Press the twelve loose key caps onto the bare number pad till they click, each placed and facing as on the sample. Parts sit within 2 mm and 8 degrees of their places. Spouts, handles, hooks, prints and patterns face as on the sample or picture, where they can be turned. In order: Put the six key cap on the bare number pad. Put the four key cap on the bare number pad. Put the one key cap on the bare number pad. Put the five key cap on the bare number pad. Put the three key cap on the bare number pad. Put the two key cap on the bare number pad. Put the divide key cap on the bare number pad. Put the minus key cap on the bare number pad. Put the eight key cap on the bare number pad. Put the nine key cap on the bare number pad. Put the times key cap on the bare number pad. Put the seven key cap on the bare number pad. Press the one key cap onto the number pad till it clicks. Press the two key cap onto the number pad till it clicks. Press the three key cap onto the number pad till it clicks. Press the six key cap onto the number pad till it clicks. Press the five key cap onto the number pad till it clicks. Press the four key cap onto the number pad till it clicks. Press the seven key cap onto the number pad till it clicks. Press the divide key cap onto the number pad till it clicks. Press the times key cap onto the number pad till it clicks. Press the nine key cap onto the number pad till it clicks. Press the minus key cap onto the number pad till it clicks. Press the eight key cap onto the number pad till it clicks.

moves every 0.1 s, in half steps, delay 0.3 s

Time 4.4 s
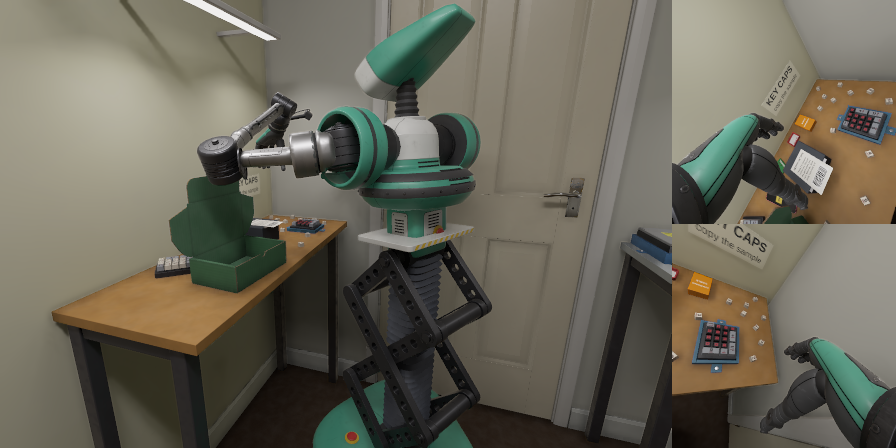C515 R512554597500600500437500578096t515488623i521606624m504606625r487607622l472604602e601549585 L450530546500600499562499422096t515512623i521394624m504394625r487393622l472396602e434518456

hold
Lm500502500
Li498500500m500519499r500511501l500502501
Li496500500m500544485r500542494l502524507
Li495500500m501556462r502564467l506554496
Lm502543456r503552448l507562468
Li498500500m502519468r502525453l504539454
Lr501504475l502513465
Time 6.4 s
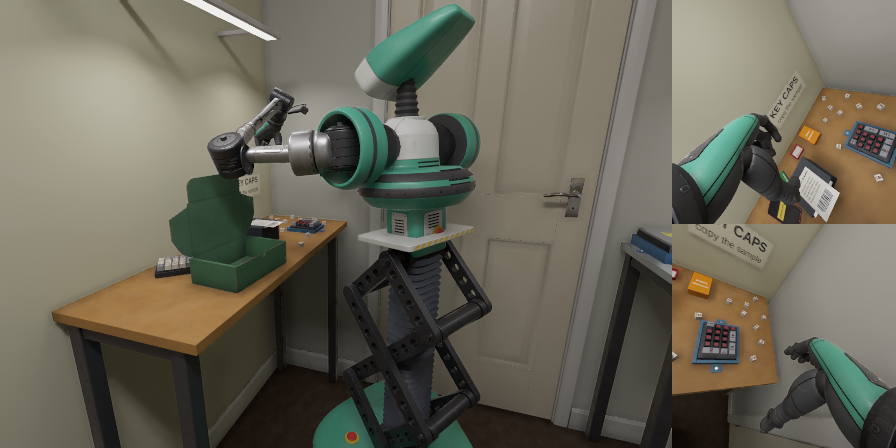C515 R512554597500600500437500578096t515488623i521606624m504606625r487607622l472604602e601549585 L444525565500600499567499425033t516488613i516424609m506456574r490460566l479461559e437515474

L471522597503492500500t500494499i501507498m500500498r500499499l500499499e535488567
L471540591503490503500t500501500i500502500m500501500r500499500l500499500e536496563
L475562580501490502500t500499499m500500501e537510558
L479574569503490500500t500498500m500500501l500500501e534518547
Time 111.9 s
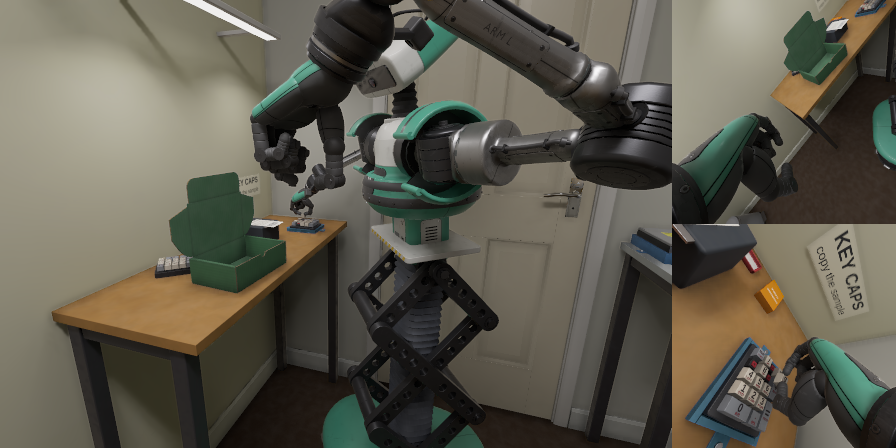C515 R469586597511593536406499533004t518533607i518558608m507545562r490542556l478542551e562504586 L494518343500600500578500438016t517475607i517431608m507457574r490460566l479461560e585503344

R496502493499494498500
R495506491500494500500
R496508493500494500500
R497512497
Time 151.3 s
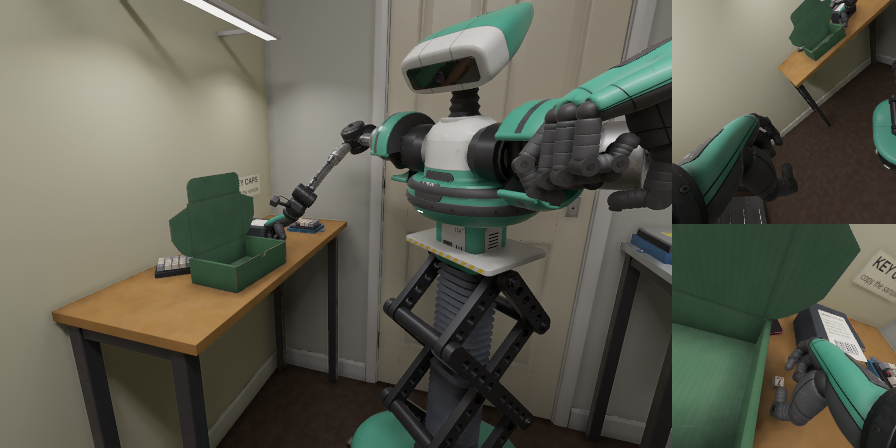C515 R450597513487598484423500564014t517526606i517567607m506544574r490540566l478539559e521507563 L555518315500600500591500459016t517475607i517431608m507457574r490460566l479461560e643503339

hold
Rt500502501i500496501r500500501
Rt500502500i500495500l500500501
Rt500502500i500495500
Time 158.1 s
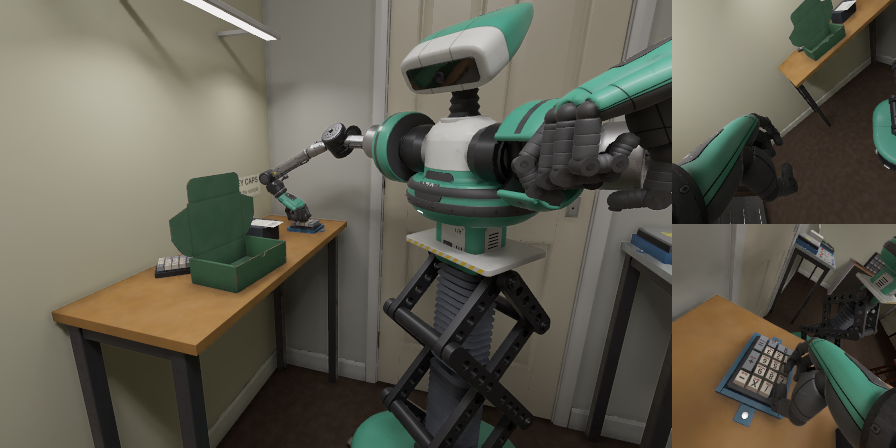C515 R466591586507598519594500465009t518530607i518564608m506544571r490540562l479539557e506508554 L555518316500600500591500459016t517475607i517431608m507457574r490460566l479461560e643503339

Rl500500501
R500490500r500501501
R500476500500498500500r500501501
R503470500500494500500e516490510
R509474498499488498500e520484512 Le503492503
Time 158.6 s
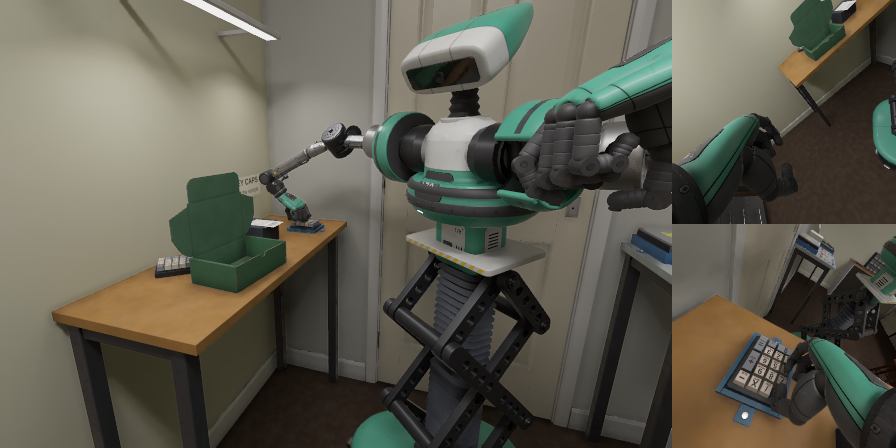C515 R466590586507598519594500465009t518530607i518564608m506544574r490539565l479539559e506508554 L555518316500600500591500459016t517475607i517431608m507457574r490460566l479461560e643503339

R512482493497484500500e520474509
R511490491496484501500
R511484494497484503500
R515484496497484500500
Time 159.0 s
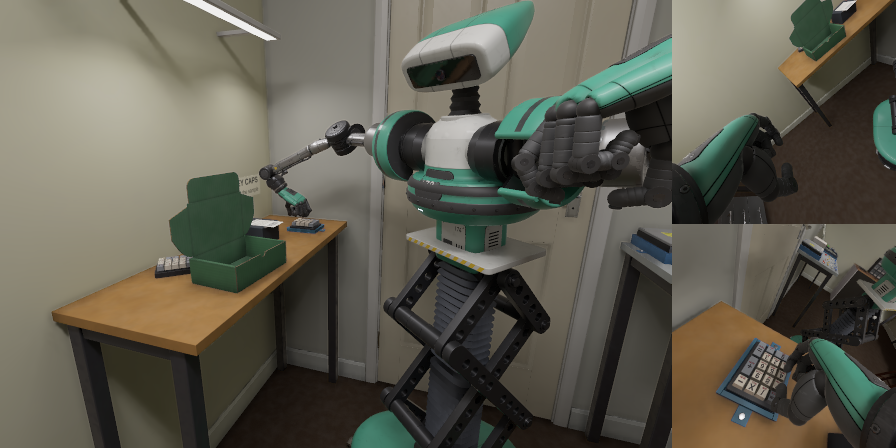C515 R467586585506598519596500471009t518530607i518564608m506544574r490540566l479539560e510505557 L555518316500600500591500459016t517475607i517431608m507457574r490460566l479461560e643502339

R516484494497484500500
R515486496497484500500
R513486494497484500500
R518490493496482501500
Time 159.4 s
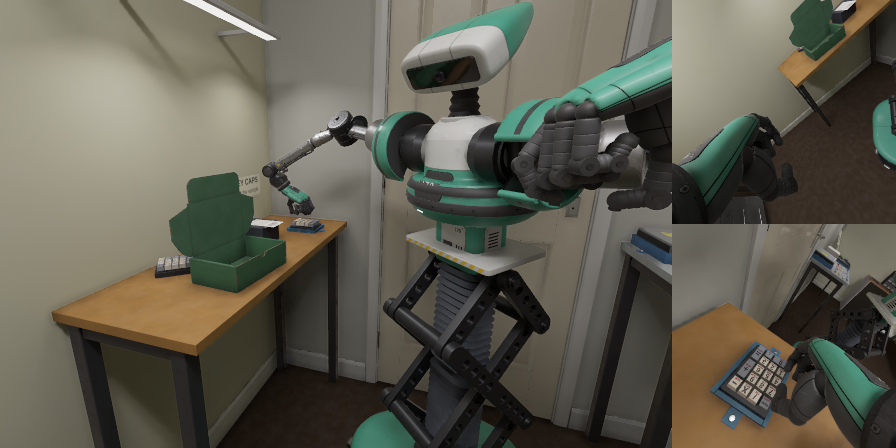C515 R470583584503598517598500482009t518530607i518564608m506544574r490540566l479539560e511496556 L555518315500600500591500459016t517475607i517431608m507457574r490460566l479461560e643502339

R525494490496480501500
R524498491497484500500
R512498495499492498500
hold
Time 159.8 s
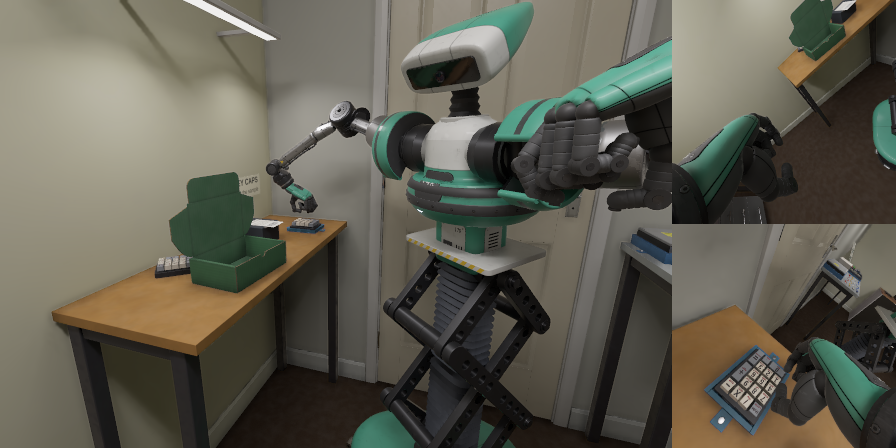C515 R473581583500599515600500495009t518530607i518564608m506544574r490540566l479539560e513488555 L555518316500600500591500459016t517475607i517431608m507457574r490460566l479461560e643502339

hold
hold
Ri500501501
Rt517509502i499509507m500498508r500500502
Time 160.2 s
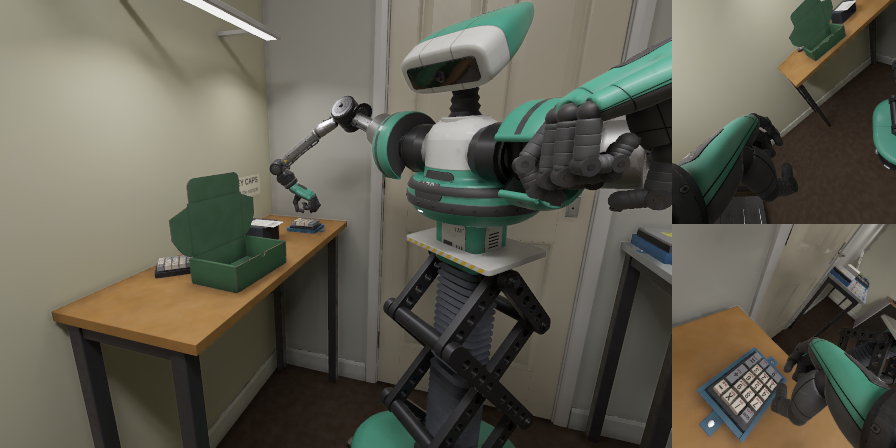C515 R475581582500599514600500498009t518530607i518564608m506544574r490540566l479539560e514486555 L555518316500600500591500459016t517475607i517431608m507457574r490460566l479461560e643502339

Rt538526498i497541509m498515537r499503524l500498508
Rt546543486i505566497m497562550r495536552l495513534
Rt531554473i509565484m498606521r493589540l486551543
Rt503553467i509536484m500591495r494596511l479577522
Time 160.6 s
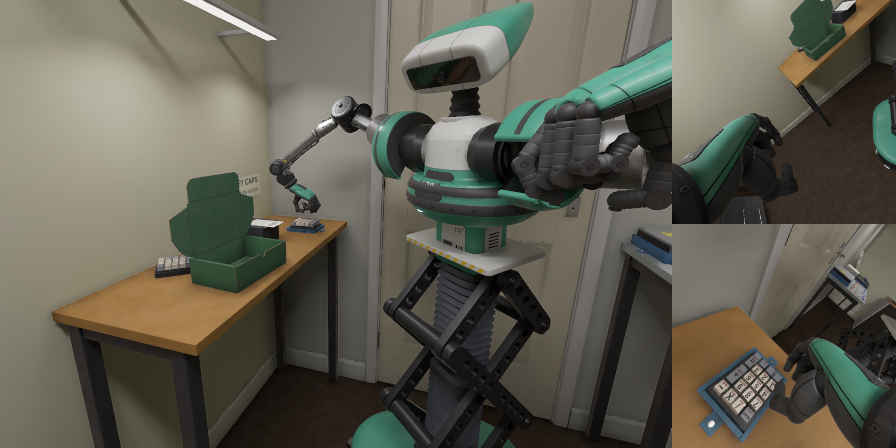C515 R475581582500599514600500498007t535537610i516577616m506543586r490539571l479538561e514486555 L555518315500600500591500459016t517475607i517431608m507457574r490460566l479461560e643502339

Rt487536477i506511492r497568484l484570494
Rt491516488i502503496m501511491l493530489
Rt497498502i497489510m500494504l500508494
Rt498481511i491458524m499453519r501471515l502489507
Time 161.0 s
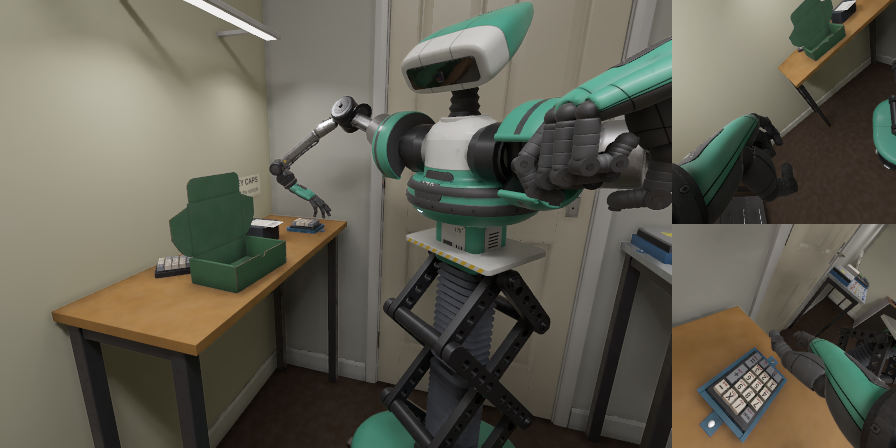C515 R475581582501599514600500498028t563599577i525638602m504646609r483634607l460608598e514486555 L555518316500600500591500459016t517475607i517431608m507457574r490460566l479461560e643502339

Rt487467514i491424525m500409499r505421509l509453510
Rt474457506i496424513m502409462r507404471l516427486
Rt470461496i500450500r506432452l515438464
Rt477472493i501479497r503476456l513470458
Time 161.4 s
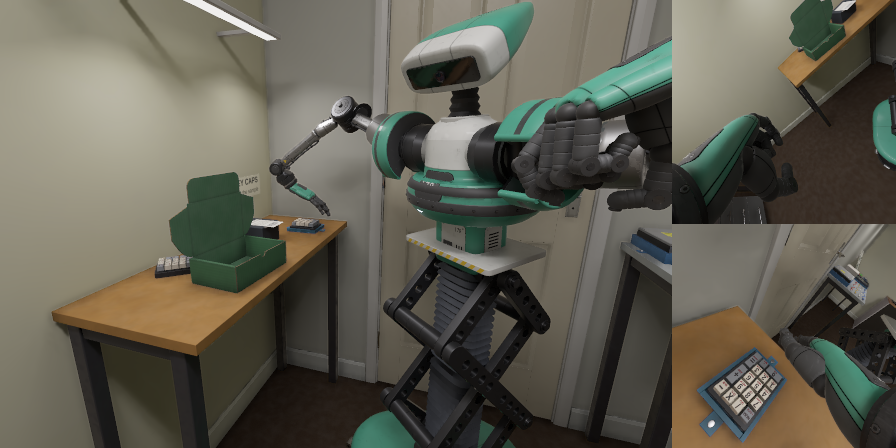C515 R475581582500599514600500498000t553586586i517601625m503600625r484607619l462601601e514486555 L555518316500600500591500459016t517475607i517431608m507457574r490460566l479461560e643502339

Rt488486495i500496499l506495479
Rt494495498i500497499m500499494r500500493l502499493
R500502500t498498499r500500497l500500497
R500508500t498498499m500500497
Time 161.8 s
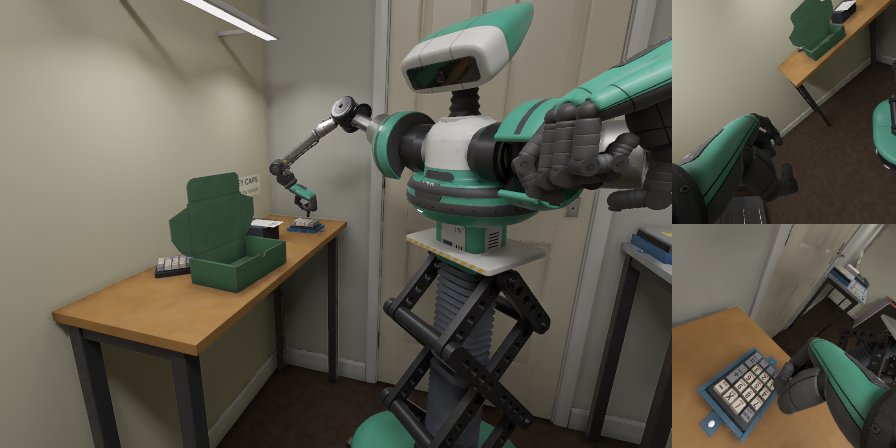C515 R475581582501599514600500498000t524546583i517552626m506544579r490540569l478538563e514486555 L555518316500600500591500459016t517475607i517431608m507457574r490460566l479461560e643502339

R498516501
R498522501t499500499
R500524500t499500499
R500518500
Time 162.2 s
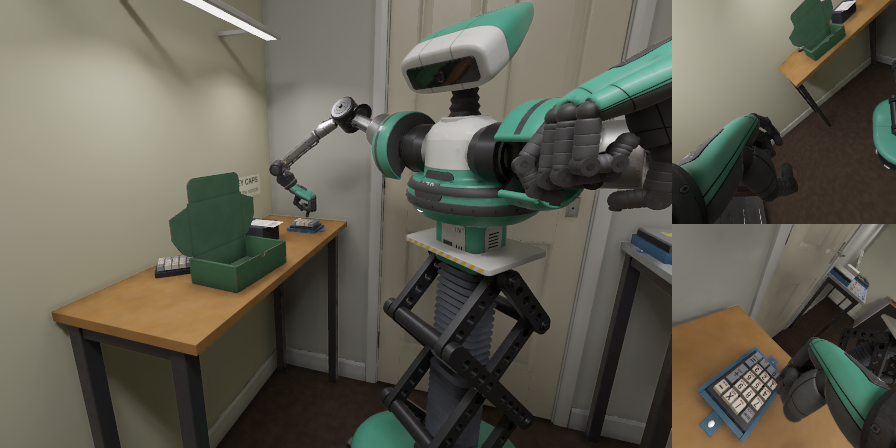C515 R475582582501599514600500498000t522544581i517547624m506544574r490540566l478538560e514488555 L555518316500600500591500459016t517475607i517431608m507457574r490460566l479461560e643502339

R500516500
R500518500
R500524500
R500532500
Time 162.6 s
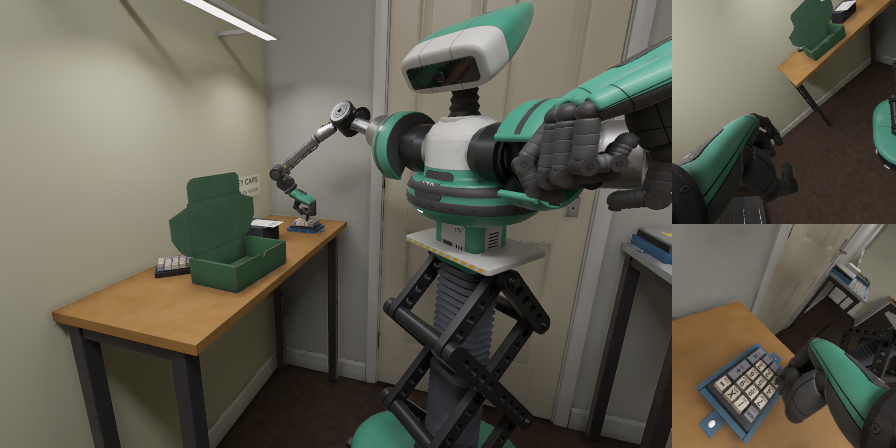C515 R475586582501599514600500498000t521544580i517547624m506544575r490540566l478538560e513491555 L555518316500600500591500459016t517475607i517431608m507457574r490460566l479461560e643502339

R498540501
R496542501i500502501
R494534502
R494506502
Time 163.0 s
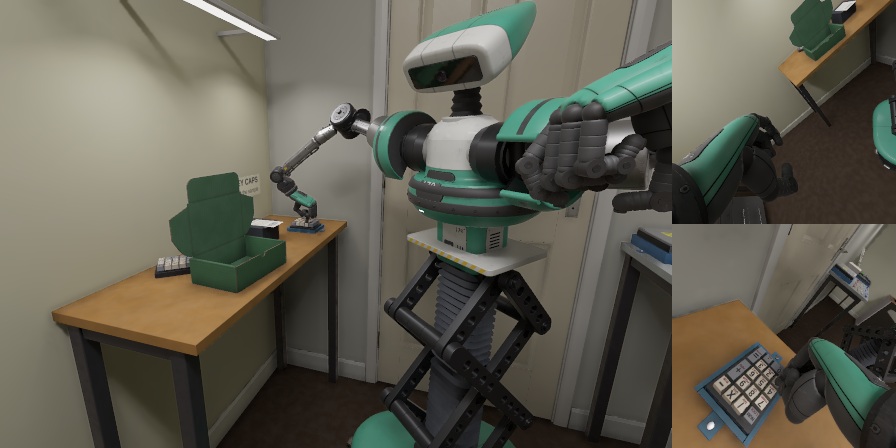C515 R475588582501599516600500498000t521543580i518543623m506544575r490540566l478538560e513493556 L556518314499600500591501459016t517475607i517431608m507457574r490460566l479461560e643502339

R495484509i499506502
R502482524i499507502
R510486531
R511498520i499502501
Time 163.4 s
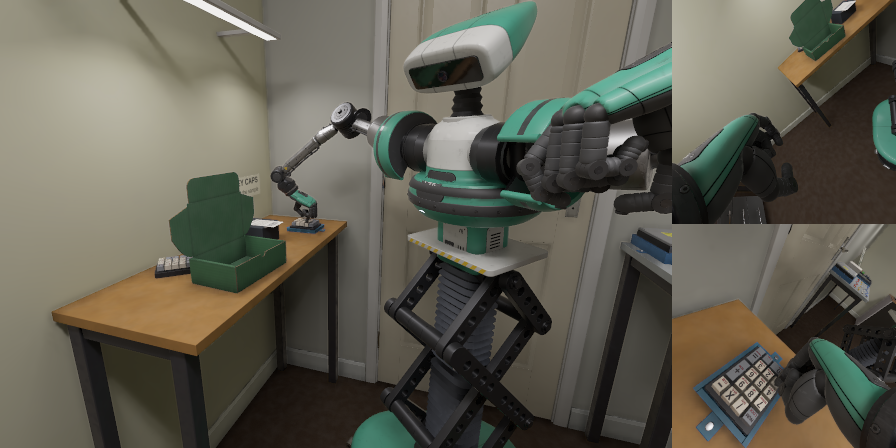C515 R475587583500599515600500498000t521544580i518546624m506544575r490540566l478538560e513491555 L555518316500600500591500459016t517475607i517431608m507457574r490460566l479461560e643502339

R506508508
R501520502
R498526501
R497534500
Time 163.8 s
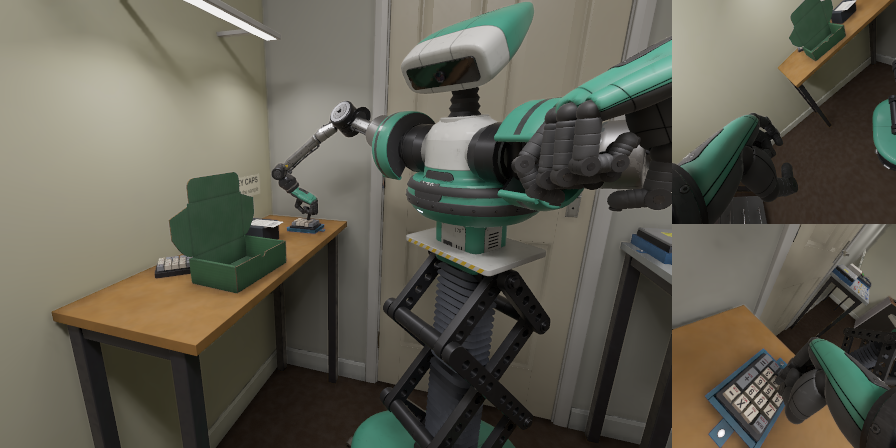C515 R476586587500599514600500498000t521544580i517548624m506544575r490540566l478538560e513491556 L555518315500600500591500459016t517475607i517431608m507457574r490460566l479461560e643502339

R498542501
R497544503i500501500
R493534504496498501500
R490506503i499506502
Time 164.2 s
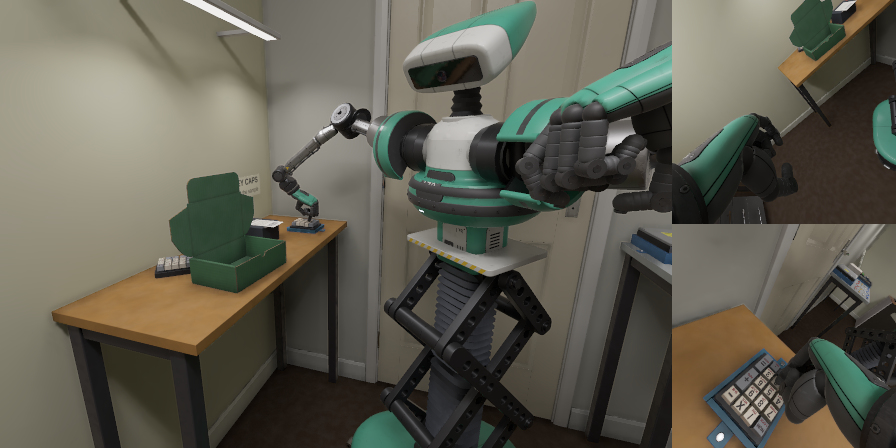C515 R477587587501599516600499498000t521544580i518544623m506544575r490540566l478538560e513493556 L556519314499600500591501459016t517475607i517431608m507457574r490460566l479461560e643502339

R489484509i499507503
R501482523i499506502
R511488532i500501500
R512500521i500498499
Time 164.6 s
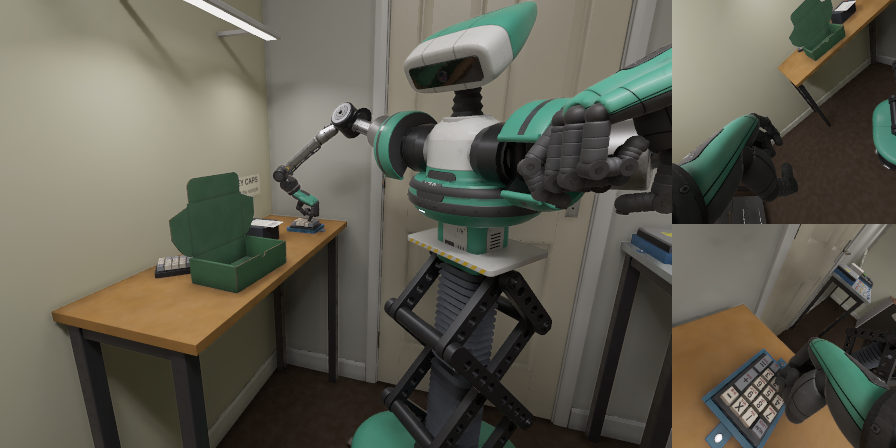C515 R476587587500599514600500499000t521544580i517548625m506544575r490540566l478538560e513491556 L555518316500600500591500459016t517475607i517431608m507457574r490460566l479461560e643502339

R505508506
R500518500
R498526501i500502501
R498532501
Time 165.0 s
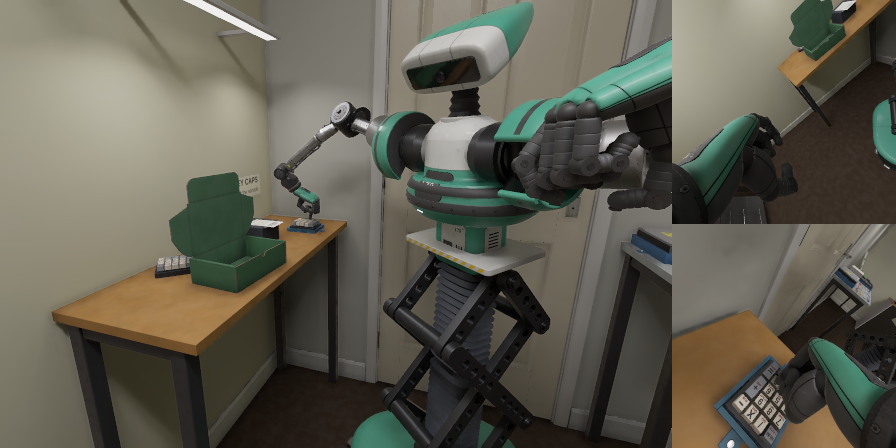C515 R478586591500599514600500499000t521544580i518546624m506544575r490540566l478538560e514491556 L555518315500600500591500459016t517475607i517431608m507457574r490460566l479461560e643502339

R498540501i500502501
R497542503
R495534504
R493506504i498508503
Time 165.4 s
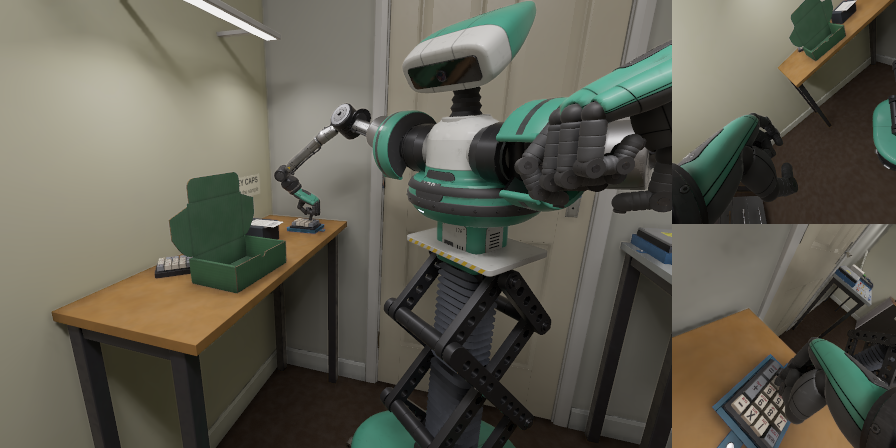C515 R478588591501599515600500499000t521543580i518543623m506544575r490540566l478538560e513493556 L556519314500600500591501459016t517475607i517431608m507457574r490460566l479461560e643502339

R487484506i498509503
R473482512
R469486510
R481500505i500501500
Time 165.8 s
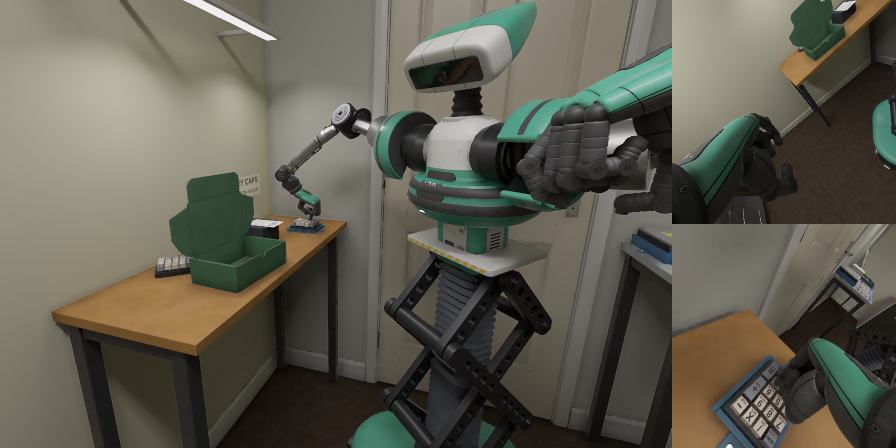C515 R477587591500599514600500499000t521544580i517547624m506544575r490540566l478538560e513492556 L555518316500600500591500459016t517475607i517431608m507457574r490460566l479461560e643502339

R493508501i500499500
R500518500
R498526501i500502501
R498532501i500501500
